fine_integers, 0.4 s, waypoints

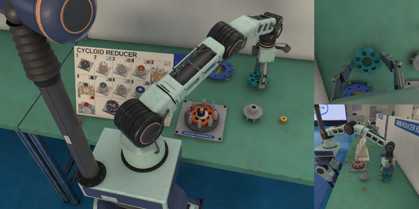R 618 -346 44, 0 0 -100, -97 -23 0, 96. Base. Camera -479 -244 1024, 64 23 -74, 25 -96 -8
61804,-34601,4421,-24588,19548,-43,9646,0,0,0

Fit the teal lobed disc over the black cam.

50932,-25819,10333,-25217,18749,20,8739,-5,16,0
